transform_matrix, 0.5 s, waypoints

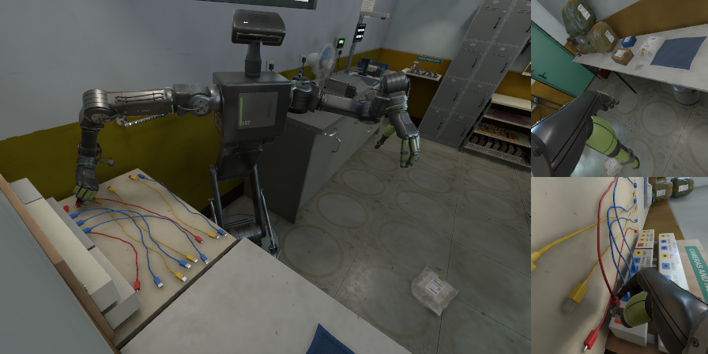R 35 -709 52, 34 -59 -73, 87 49 0, 3, tips 15 34 124, 16 59 125, 6 45 63, -10 43 56, -22 42 51. L 498 312 391, 0 0 -100, -100 0 0, 96, tips 15 12 123, 21 -106 124, 4 -106 125, -13 -107 122, -28 -104 102. Base. Camera 948 -364 763, -72 36 -59, 39 92 9
right matrix: -0.360 0.871 0.335 0.035 0.638 0.492 -0.592 -0.709 -0.680 0.001 -0.733 0.052; gripper: 0.003; thumb: 0.015 0.034 0.124; index: 0.016 0.059 0.125; middle: 0.006 0.045 0.063; ring: -0.010 0.043 0.056; little: -0.022 0.042 0.051
left matrix: -0.001 -1.000 -0.001 0.498 -1.000 0.001 -0.002 0.312 0.002 0.001 -1.000 0.391; gripper: 0.096; thumb: 0.015 0.012 0.123; index: 0.021 -0.106 0.124; middle: 0.004 -0.106 0.125; ring: -0.013 -0.107 0.122; little: -0.028 -0.104 0.102
base: 0.000 0.000 0.000

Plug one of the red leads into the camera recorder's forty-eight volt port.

right matrix: -0.363 0.867 0.341 0.044 0.627 0.498 -0.599 -0.725 -0.689 -0.004 -0.725 0.055; gripper: 0.000; thumb: 0.017 0.049 0.119; index: 0.018 0.043 0.119; middle: 0.006 0.044 0.063; little: -0.021 0.041 0.051
left matrix: -0.001 -1.000 -0.002 0.498 -1.000 0.001 -0.002 0.312 0.002 0.002 -1.000 0.391
